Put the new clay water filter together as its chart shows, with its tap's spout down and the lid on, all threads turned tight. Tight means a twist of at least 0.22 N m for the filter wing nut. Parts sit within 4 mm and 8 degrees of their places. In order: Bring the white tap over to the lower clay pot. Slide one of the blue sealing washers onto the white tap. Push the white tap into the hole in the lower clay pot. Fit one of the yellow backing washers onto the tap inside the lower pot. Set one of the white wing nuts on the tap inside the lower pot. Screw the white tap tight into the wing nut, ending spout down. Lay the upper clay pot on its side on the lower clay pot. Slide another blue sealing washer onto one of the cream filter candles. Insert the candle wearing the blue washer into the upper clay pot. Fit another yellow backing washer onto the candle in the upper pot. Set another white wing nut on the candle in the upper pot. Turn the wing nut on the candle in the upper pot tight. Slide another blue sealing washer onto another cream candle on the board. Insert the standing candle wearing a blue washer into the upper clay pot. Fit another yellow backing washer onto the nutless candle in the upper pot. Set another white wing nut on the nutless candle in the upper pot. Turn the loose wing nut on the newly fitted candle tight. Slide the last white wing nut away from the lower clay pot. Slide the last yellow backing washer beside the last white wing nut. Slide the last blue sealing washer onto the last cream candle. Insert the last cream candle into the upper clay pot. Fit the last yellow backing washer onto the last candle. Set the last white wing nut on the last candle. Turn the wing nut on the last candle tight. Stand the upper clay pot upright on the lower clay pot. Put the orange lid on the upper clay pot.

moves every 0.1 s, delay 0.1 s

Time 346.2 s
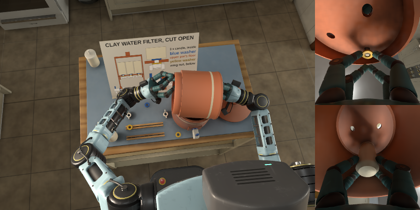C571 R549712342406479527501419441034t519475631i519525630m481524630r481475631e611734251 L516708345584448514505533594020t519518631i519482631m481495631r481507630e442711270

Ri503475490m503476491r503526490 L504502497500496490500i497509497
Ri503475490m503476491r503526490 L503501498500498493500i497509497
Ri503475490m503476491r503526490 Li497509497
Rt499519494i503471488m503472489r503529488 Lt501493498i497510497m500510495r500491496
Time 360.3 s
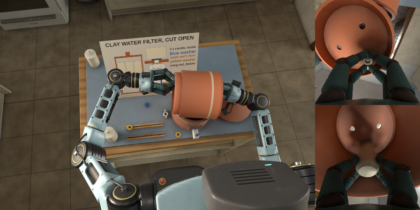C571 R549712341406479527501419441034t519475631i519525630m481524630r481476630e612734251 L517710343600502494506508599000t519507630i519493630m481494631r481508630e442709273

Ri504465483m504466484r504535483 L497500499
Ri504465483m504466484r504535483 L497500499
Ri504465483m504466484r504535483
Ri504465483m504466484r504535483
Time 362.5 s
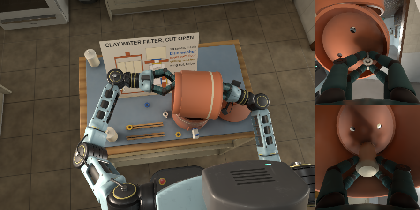C571 R549712342406479527501419441034t519475631i519525630m481524630r481476631e612734252 L517710343600502494507488599005t519511630i519490630m481491631r481511631e443710272

Ri504475490m504476491r504526490 L488500501492497498500
Ri504475490m504476491r504526490 L487500504483493495500
Ri504475490m504476491r504526490 L489500507473490492500
Ri504475490m504476491r504526490 L492500509464488488500t500501500i500499500m500497500r500501500
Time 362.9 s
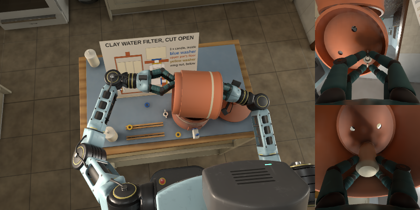C571 R549712342406479527501419441034t519475631i519525630m481524630r481476631e612734251 L514710344600500496504495600005t519510630i519490630m481491631r481511631e441710271

Ri504475490m504476491r504526490 L495500510459487485500t500502501
Ri504475490m504476491r504526490 L496500511456488482500t500502501i500498501m500497500
Ri504475490m504476491r504526490 L497501511456489480500t500502501r500501500
Ri504475490m504476491r504526490 L497501511457490478500
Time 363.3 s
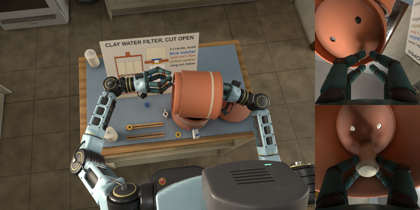C571 R549712342406479527501419441034t519475631i519525630m481524630r481476631e612734251 L512710348598488512493537593007t519512631i519489630m481488631r481512631e440712266

Ri504475490m504476491r504526490 L498500510462492479500
Ri504475490m504476491r504526490 L498500508469494481500
Ri504475490m504476491r504526490 L499500505479496486500
Ri504475490m504476491r504526490 L499500502488498492500
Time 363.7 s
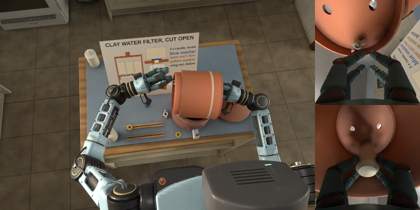C571 R549712341406479527501419441034t519475631i519525630m481524630r481476631e612734251 L511710352592475530498574567009t519513631i519488631m481487631r481513631e440715262

Ri504475490m504476491r504526490
Ri504475490m504476491r504526490
Ri504475490m504476491r504526490
Ri504475490m504476491r504526490
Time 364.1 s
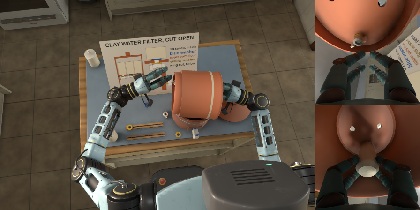C571 R549712342406479527501419441034t519475631i519525630m481524630r481476631e612734251 L510710353590472534502581559009t519513631i519488631m481487631r481513631e440716261

Ri504475490m504476491r504526490 Lt500495500i500505500m500505500r500496500
Ri504475490m504476491r504526490 L504499498
Ri504475490m504476491r504526490 L507499498t500495500i500505500m500505500r500496500
Ri504475490m504476491r504526490 L510500498t500495500i500505500m500505500r500496500
Ri504475490m504476491r504526490 L510498498i500504500m500504500r500496500
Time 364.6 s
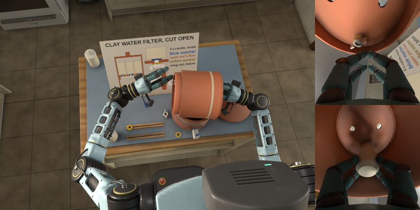C571 R549712342406479527501419441034t519475631i519525630m481524630r481476631e612734251 L512710353590472534502581559000t519507631i519492631m481492631r481509631e441716261

Ri504475490m504476491r504526490 L507490496m500503500r500496500
Ri504475490m504476491r504526490 L504481492t500495498i500507497m500506498r500495498
Ri504475490m504476491r504526490 L501476486r500495498
Ri504475490m504476491r504526490 L500476480
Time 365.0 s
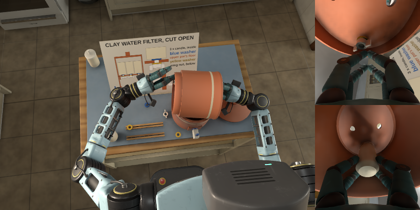C571 R549712342406479527501419441034t519475631i519525630m481524630r481476631e612734251 L514707352590472534502581559000t519506632i519493632m481494632r481507631e440716260

Ri504475490m504476491r504526490 L500483474i500507497r500495498
Ri504475490m504476491r504526490 L500492471t500495498
Ri504475490m504476490r504526489 L499506473t500496498
Ri504475490m504476490r504526489 L499517478t500490495i500515492m500515492r500485493
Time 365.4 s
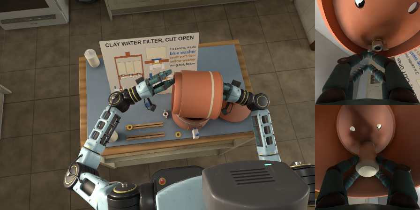C571 R549712342406479527501419441034t519475631i519525630m481524630r481475631e612734252 L513702344590473535502581559000t518505631i519495631m481494632r481507631e435714255

Ri504475490m504476490r504526489 L500525488t500482490i500526484m500526484r500475485
Ri504475490m504476491r504526490 L501529500t501479487i500531479m500530479r500470480
Rt499519494i504471488m504472488r504529487 L502529511r500471480
Rt499521493i504468486m504469486r504532485 L503526519
